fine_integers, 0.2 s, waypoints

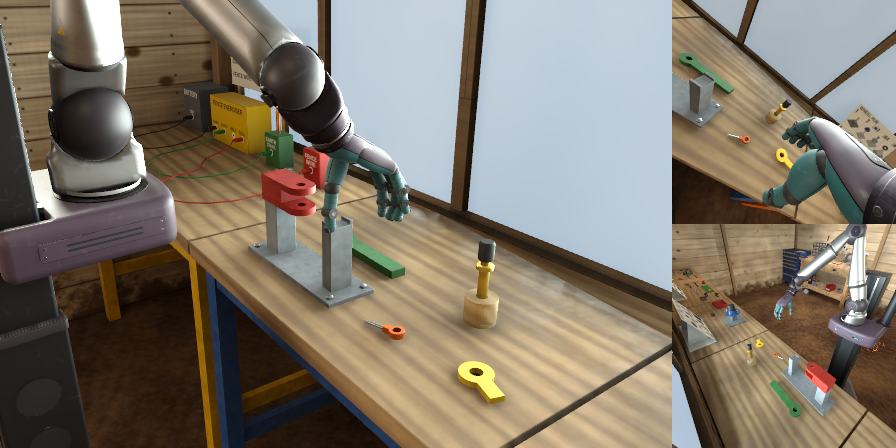R 314 -324 1065, 0 0 -100, 100 -7 0, 82, tips 15 -2 124, 21 94 126, 4 96 125, -12 96 122, -28 97 106. Base. Camera -211 -933 1381, 58 72 -38, 78 -62 0
31440,-32427,106477,-22974,-21392,-16,8169,1511,-181,12436,2101,9395,12559,399,9581,12531,-1249,9592,12166,-2825,9699,10616,0,0,0

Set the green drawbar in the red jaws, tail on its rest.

35028,-28440,106042,-24915,-19089,-19,7494,1511,19,12436,2101,9495,12559,399,9481,12531,-1249,8992,12166,-2725,9199,10816,8,4,0
